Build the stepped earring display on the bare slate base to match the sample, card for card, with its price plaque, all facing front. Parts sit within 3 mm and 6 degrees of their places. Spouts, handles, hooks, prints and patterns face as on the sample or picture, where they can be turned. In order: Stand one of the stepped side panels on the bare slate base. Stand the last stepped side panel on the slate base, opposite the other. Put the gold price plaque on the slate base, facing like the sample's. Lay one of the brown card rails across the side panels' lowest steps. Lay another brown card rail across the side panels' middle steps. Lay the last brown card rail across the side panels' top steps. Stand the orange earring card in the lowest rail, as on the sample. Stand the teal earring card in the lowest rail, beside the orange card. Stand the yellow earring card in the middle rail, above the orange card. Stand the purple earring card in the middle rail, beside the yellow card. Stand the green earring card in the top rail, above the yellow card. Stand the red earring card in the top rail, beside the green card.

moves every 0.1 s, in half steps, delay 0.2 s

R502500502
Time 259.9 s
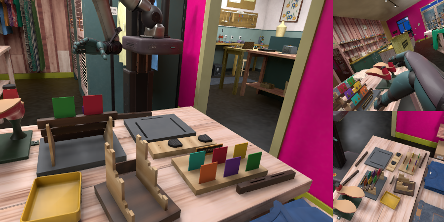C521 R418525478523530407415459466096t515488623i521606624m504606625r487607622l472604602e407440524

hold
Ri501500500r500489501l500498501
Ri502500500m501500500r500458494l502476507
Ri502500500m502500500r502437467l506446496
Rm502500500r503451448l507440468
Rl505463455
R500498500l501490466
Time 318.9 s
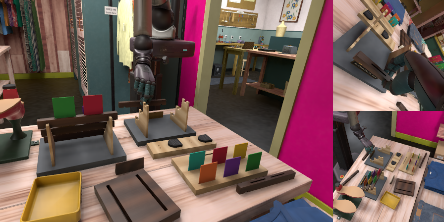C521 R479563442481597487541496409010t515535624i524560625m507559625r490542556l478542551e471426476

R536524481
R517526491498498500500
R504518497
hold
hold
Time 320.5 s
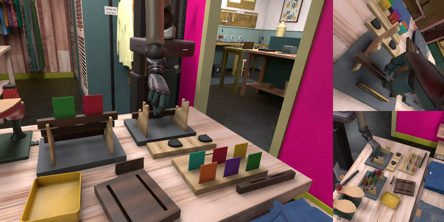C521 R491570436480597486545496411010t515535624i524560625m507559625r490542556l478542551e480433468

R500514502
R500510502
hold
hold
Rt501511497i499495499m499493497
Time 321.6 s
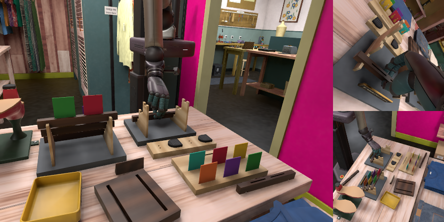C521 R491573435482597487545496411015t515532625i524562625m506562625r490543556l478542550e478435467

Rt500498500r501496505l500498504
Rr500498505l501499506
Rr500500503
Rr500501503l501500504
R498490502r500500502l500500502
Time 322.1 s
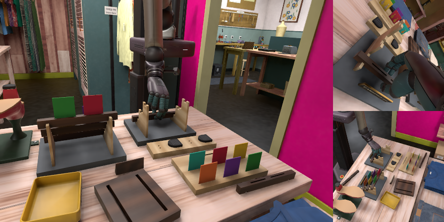C521 R491573436482597487545496411025t515527625i524567625m506567625r490540563l479539557e478435466

R498482502
R500466502r500499501
R500454502
R500460500
hold
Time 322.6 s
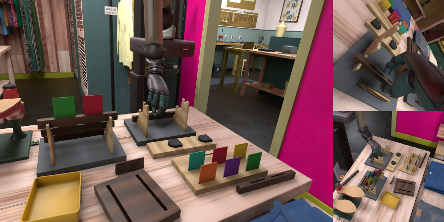C521 R491570436482597487545496411025t515527625i524567625m506567625r490540565l478539559e478433468

hold
hold
hold
R490476501t500497500i500503500m500503500
R476456500500502500500
R441450495500506500500
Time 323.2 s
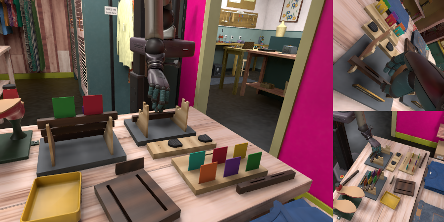C521 R491566435482597487545496411025t515527625i524567625m506567625r490540566l478539559e479428472

R405462488500510500500m500501500
R378480484500512498500
R364496482500514498500
R360506483500514498500e397516530
R360512483500514500500e397524530
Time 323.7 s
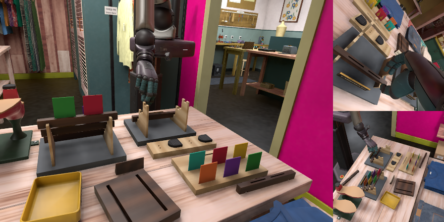C521 R478558433481597488540496409030t515524625i524570626m506570625r490540566l479539559e469422480

R360514483500514500500
R360516483500514500500
R360516483500514500500
R362518484498514500500
R370524485498514500500
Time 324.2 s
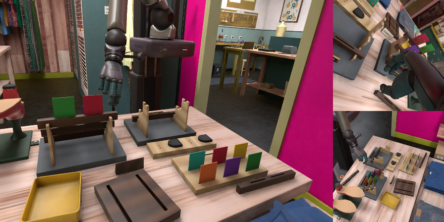C521 R448561429481598490531496405031t515524625i524570626m506570625r490540566l479539559e448427486

R381532486498514500500
R403542488500510500500
R430548492500508500500
R461546498
R484538498
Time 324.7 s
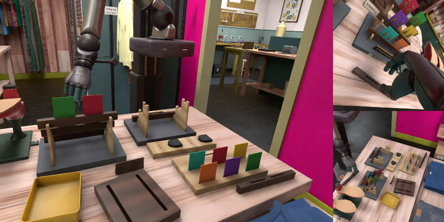C521 R421567425480598492521496402031t515524625i524570626m506570625r490540566l479539559e430437493

R496524501
hold
hold
hold
hold
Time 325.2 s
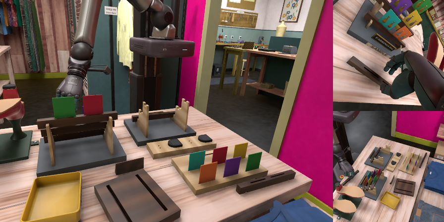C521 R416574424480598492520496402031t515524625i524570626m506570625r490540566l479539559e426444491

hold
hold
R502498502
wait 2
R504510499t500506500i500494500m500495500
R504524499498500498500
R504534501t500506500i500494500m500495500
R502534502t500505500i500494500m500495500
R502526502500500500500t500505500i500494500m500495500
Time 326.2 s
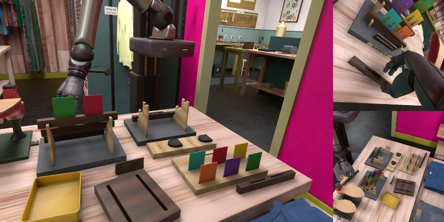C521 R417576424480598492520496402022t515528625i524565626m506566625r490540566l479539559e426446490

R502516502t500505500i500494500m500495500
Rt500501500i500498500m500495500
Rt500502499i499497499m500499500
Rt501508497i499495498m500498498
Rt502514496i499493498m500496498r500500497l500500497
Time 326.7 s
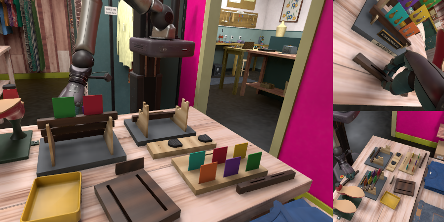C521 R417581424481598491520495402012t515532625i524559626m506559626r490540566l479539559e425450488

R500500502t502517495i498492497m499494497l501500497
Rr500500497
R500494502t502515495r500500497l501501498
R500480502l500500498
R500468502r500500497l500500498
R502462502r500500497l500500498
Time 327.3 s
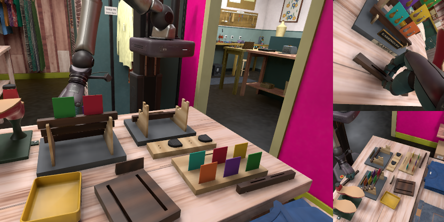C521 R417581424481598491520495402010t515534624i523559626m506559625r490540562l479540556e425450488

R502470502
Rr500501498l500501498
R502492502
hold
Rt502515495r499501499l500501499
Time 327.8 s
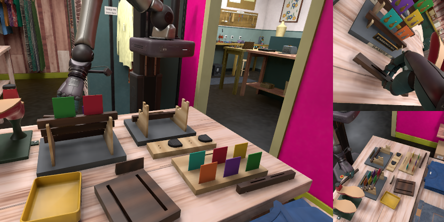C521 R417575424481598491520495402010t515534624i523559626m506559625r490540558l479540553e426445491

hold
R502494502
R512480500r500502499
R529464502500498500500
R559452501500494500500
R587448503500492500500
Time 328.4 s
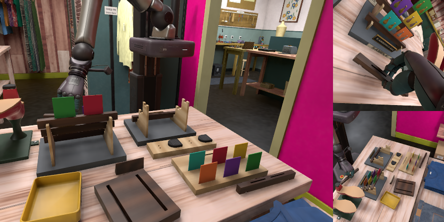C521 R418573424481598491520495402010t515534624i523559626m506559625r490542556l478542551e426444491

R610450504500490500500
R622454504498488500500
R626458503498488500500
R626460505500488500500
R626462505500488500500
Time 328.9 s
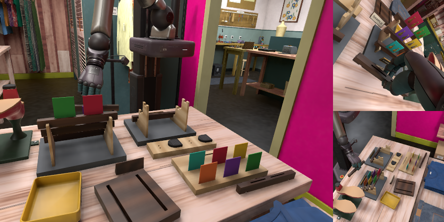C521 R438563425481598489526495404010t515534624i523559626m506559625r490543556l478542551e439433488

R626462505500488500500
R626462505500488500500
R628462505500490500500
R628464505498490500500
R628468505498488500500
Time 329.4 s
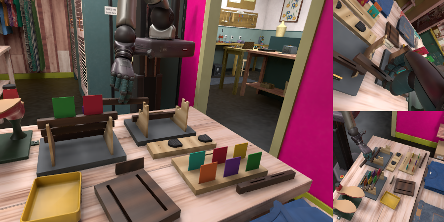C521 R464555425482598488534495406010t515534624i523559626m506559625r490543556l478542551e458423484

R622478504498488500500
R612492503500488500500t501514495
R588514505
R561530503500494500500e540524468
R533538503e519530465
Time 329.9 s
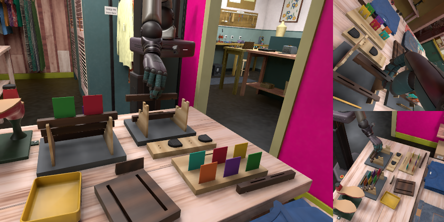C521 R490551426483597486542494409010t514534624i523559626m506559625r490543556l478542551e478417483

R512534502
R503522504
hold
hold
hold
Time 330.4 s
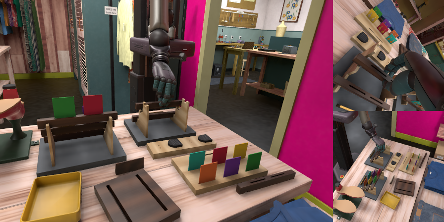C521 R496557426483597485544494410010t514534624i523559626m506559625r490543556l478542551e483422477

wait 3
R498498500
hold
hold
R498498502
hold
hold
R498500502
R498504502498504500500
R501506504
R501508504
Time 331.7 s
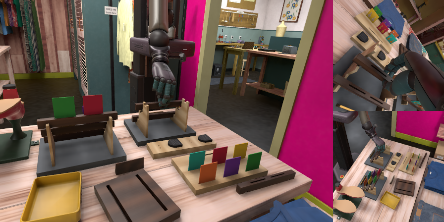C521 R496557426483597485544494410010t514534624i523559626m506559625r490543556l478542551e483423477

R500508502
R500510502
R500510502500500498500
R498512502
R498512500501500496500
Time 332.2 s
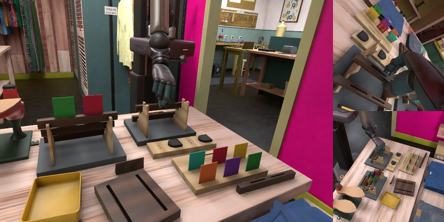C521 R496559426483597485542493409010t514534624i523559626m506559625r490543556l478542551e484424475

R498514500
R498512502
R498506502
hold
hold
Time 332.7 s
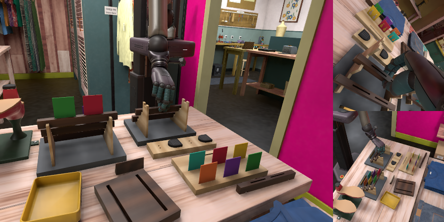C521 R496562426485598486542493409010t514534624i523559625m506559625r490543556l478542551e482427473

Rt501508498i500495499m500496499
Rt500501500i500499500m500499500
Rt500498500i500502500m500502500
Rt500496500i499504500m500504500
Rt501494500i500508500m500507500r500499502l500499501
Rr500497503l501498503
Ri500503500m500503500r500498506l501497504
Rr500500504l501499505
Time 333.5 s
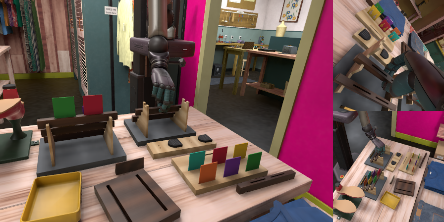C521 R496563426485598486542493409019t514530624i523563626m506564625r490543556l478542551e482427473

Rr500500503
Rr500500502l500500503
R500494502r500500502
R500486502m501500500r500500502l500500502
R500474502r500500502
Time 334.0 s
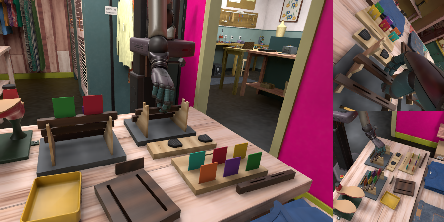C521 R496563426485598486542493409025t514527624i523566626m506567625r490541563l479539558e482427473

R498458502
R498456502r500500501
R498468502
hold
hold
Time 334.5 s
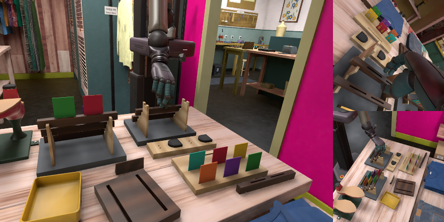C521 R495557426485598486542493409025t514527624i523566626m507567625r490541565l478539560e482422477

hold
R506478497500500498500t501501500i500499500m500499500
R515458490
R540452468499500494500
R567462446499500490500
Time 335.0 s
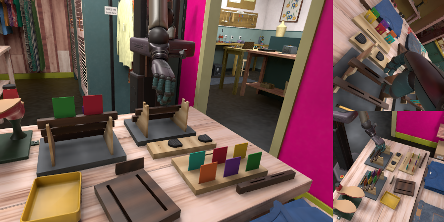C521 R496555426485598486542493409024t515527624i523566626m507567625r490541565l478539560e482420479

R588480428500500488500
R597496421500500486500
R601508420500500486500
R601512418500500486500
R601514420500500486500
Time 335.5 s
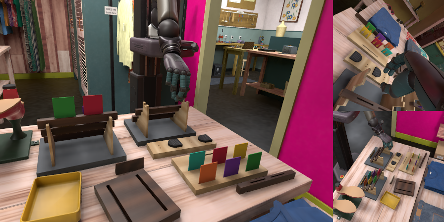C521 R510548415491599486541490409023t515528624i523565626m507566625r490541565l478539560e487419480

R601516418498500486500
R601516420498500488500
R601516418499500490500
R601516418499500490500
R601516418
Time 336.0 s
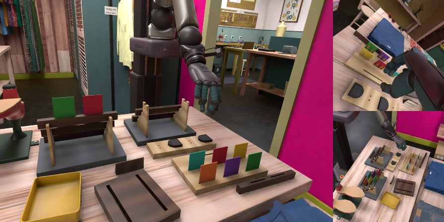C521 R532552397501599486540487409023t515528624i523565626m507566625r490541566l478539560e497429471

R601516420499500494500
R603516420
R601520420
R599528420498502498500
R591542430
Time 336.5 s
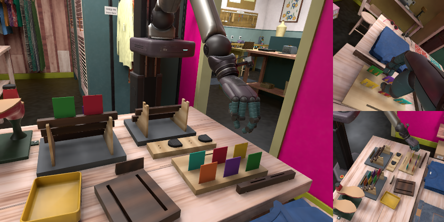C521 R554556380506599486540485409023t515528624i523565626m507566625r490541566l478539560e511443465

R576556442
R551564462
R527566478
R511556492
R502542498
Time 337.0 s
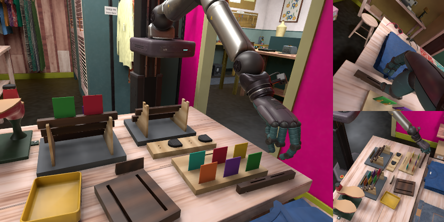C521 R572565366506599486539485409023t515528624i523565626m507566625r490541566l478539560e527466462

R498524500
hold
hold
hold
hold
